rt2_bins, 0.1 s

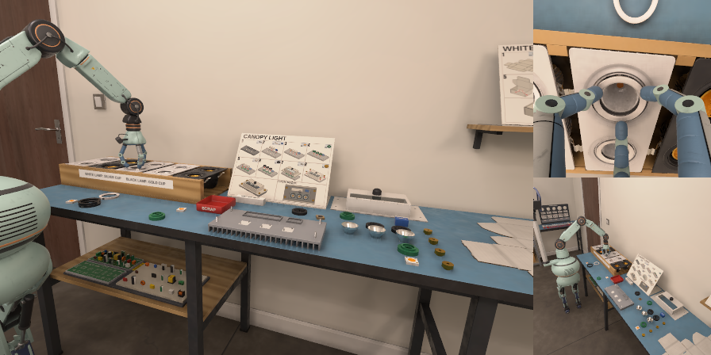R -186 -528 915, 0 0 -100, 90 -45 0, 56, tips 0 -36 146, 30 17 146, -32 17 146. Base. Camera -1104 465 1150, 29 -93 -22, -95 -30 3

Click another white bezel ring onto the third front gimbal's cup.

0 128 128 127 128 128 128 181 128 128 128 128 128 128 128 128 128 128 128 128
